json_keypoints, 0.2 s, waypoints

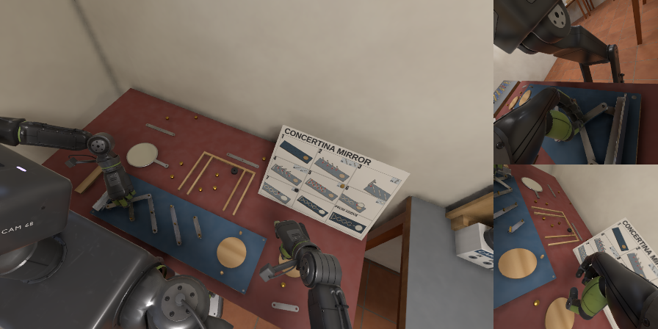R 290 -354 159, 0 1 -100, 81 58 1, 10, tips 18 29 106, 18 65 108, 6 43 74, -10 40 66, -21 39 60. L 228 201 48, -1 -4 -100, 69 73 -3, 0, tips 15 -39 123, 23 -54 124, 6 -55 124, -10 -43 56, -22 -42 51. Base. Camera 77 -300 838, 52 18 -84, 41 -91 6
{"right": {"points": [289.6, -355.2, 279.2, 277.6, -363.1, 159.1, 302.3, -345.5, 159.3], "thumb": [17.6, 28.8, 106.5], "index": [17.7, 65.0, 107.9], "middle": [6.4, 43.2, 74.1], "ring": [-9.9, 40.4, 65.8], "little": [-21.3, 39.3, 59.6]}, "left": {"points": [228.9, 205.7, 168.1, 234.6, 208.7, 47.8, 220.8, 194.1, 48.5], "thumb": [15.3, -39.2, 123.1], "index": [22.8, -53.8, 124.5], "middle": [5.7, -54.8, 124.2], "ring": [-10.2, -43.4, 55.7], "little": [-22.0, -41.7, 50.8]}, "base": [0.0, 0.0, 0.000]}

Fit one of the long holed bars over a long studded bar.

{"right": {"points": [289.8, -355.3, 279.2, 277.7, -363.2, 159.1, 302.4, -345.5, 159.3], "thumb": [17.5, 28.7, 106.5], "index": [17.7, 64.9, 107.8], "middle": [6.4, 43.3, 74.2], "little": [-21.1, 39.4, 59.7]}, "left": {"points": [228.6, 206.2, 164.3, 234.3, 209.1, 44.1, 220.6, 194.6, 44.8], "thumb": [16.2, -43.9, 121.4], "index": [22.3, -51.1, 123.5], "middle": [5.6, -53.3, 123.5], "ring": [-10.2, -43.1, 55.6], "little": [-21.3, -41.1, 51.3]}}
